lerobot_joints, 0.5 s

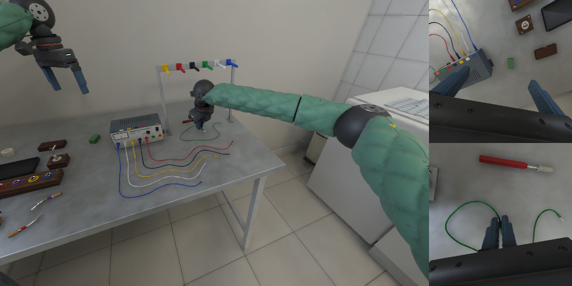R joints 90 4 -90 79 -103 72 16, 837 290 31, 27 23 -93, 86 -49 13, 7. L joints 158 84 -136 104 101 -109 19, 593 661 260, 0 0 -100, 0 100 0, 110. Torso joints 490. Camera 146 30 465, 78 21 -59, 26 -97 0
{"right_j1.pos": 89.6, "right_j2.pos": 3.6, "right_j3.pos": -90.1, "right_j4.pos": 79.4, "right_j5.pos": -103.5, "right_j6.pos": 72.3, "right_j7.pos": 16.3, "right_grip.pos": 7, "left_j1.pos": 157.6, "left_j2.pos": 83.7, "left_j3.pos": -136.3, "left_j4.pos": 104.2, "left_j5.pos": 101.0, "left_j6.pos": -108.6, "left_j7.pos": 19.5, "left_grip.pos": 100, "t1.pos": 490.1}

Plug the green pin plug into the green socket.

{"right_j1.pos": 92.1, "right_j2.pos": 4.3, "right_j3.pos": -92.3, "right_j4.pos": 87.5, "right_j5.pos": -102.7, "right_j6.pos": 72.7, "right_j7.pos": -6.7, "right_grip.pos": 0, "left_j1.pos": 157.6, "left_j2.pos": 83.6, "left_j3.pos": -136.3, "left_j4.pos": 104.1, "left_j5.pos": 100.9, "left_j6.pos": -108.6, "left_j7.pos": 19.5, "left_grip.pos": 100, "t1.pos": 490.2}
